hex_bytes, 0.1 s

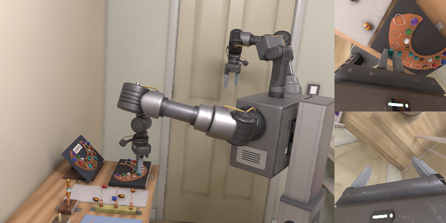R 387 285 1951, 0 100 0, -62 0 -78, 110. L -82 606 1402, 0 100 0, -35 0 94, 14. Base. Camera 670, 2 23 97, 100 -7 0

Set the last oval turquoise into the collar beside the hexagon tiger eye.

80080080080080080000077590C811806817798FFF800800800
